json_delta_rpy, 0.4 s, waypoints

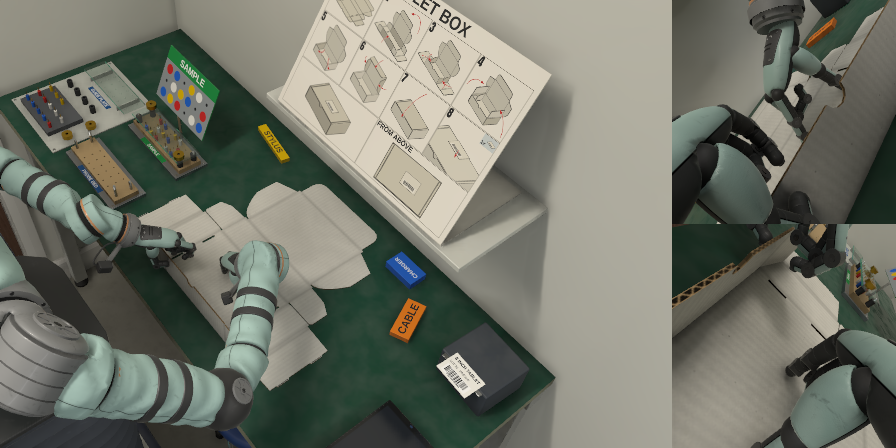R 448 -22 12, 0 1 -100, 8 100 1, 55, tips 11 -8 104, 11 83 105, 5 37 57. L 378 68 48, 25 -14 -96, -85 44 -29, 17, tips 16 -17 90, 15 -57 89, 5 -36 60. Base. Camera 11 -763 1216, 45 47 -76, 77 -63 6

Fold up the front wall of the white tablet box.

{"right": {"position": {"x": -0.9, "y": -1.8, "z": -12.9}, "rotation": {"roll": -0.4, "pitch": 0.2, "yaw": -0.5}, "grip": 0.46, "thumb": {"thumb_x": 2.3, "thumb_y": 13.8, "thumb_z": 3.0}, "index": {"index_x": 1.6, "index_y": -10.7, "index_z": 2.4}, "middle": {"middle_x": 0.0, "middle_y": 0.0, "middle_z": -2.7}}, "left": {"position": {"x": 43.8, "y": 13.8, "z": -13.0}, "rotation": {"roll": 0.5, "pitch": -0.2, "yaw": 7.9}, "grip": 0.32, "thumb": {"thumb_x": -2.8, "thumb_y": 5.2, "thumb_z": 0.3}, "index": {"index_x": -1.0, "index_y": -7.7, "index_z": 2.1}, "middle": {"middle_x": 0.0, "middle_y": -0.2, "middle_z": 1.4}}, "base": {"forward": 0.5, "left": -0.4, "turn_left": 0.0}}
